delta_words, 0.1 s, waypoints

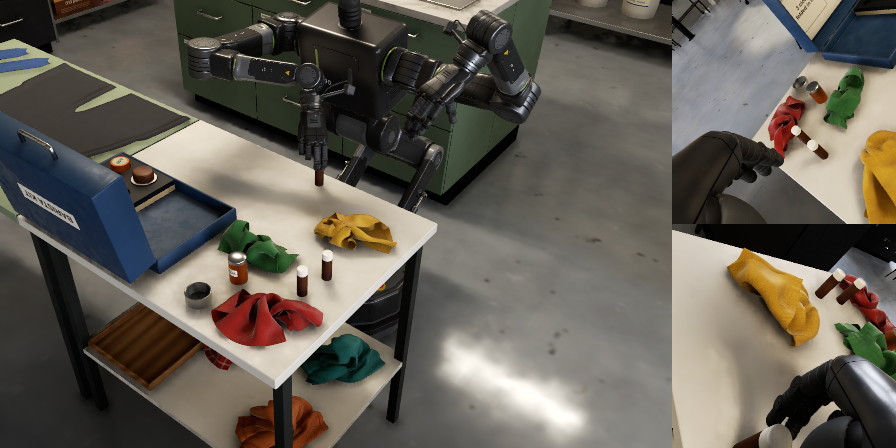R -15 973 1523, 0 100 0, 11 0 -99, 18, tips 15 29 125, 24 63 126, 6 61 125, -10 40 66, -21 39 60. L 227 710 1274, 0 100 0, 88 0 48, 96, tips 15 12 123, 21 -106 124, 4 -106 125, -13 -107 122, -28 -104 102. Base. Camera 1044, 2 61 79, 100 -3 0

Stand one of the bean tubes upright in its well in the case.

R down 1 close 15t500503499i499498499m500499500r500500500l500501499 L right 0 ccw 1 B499500500
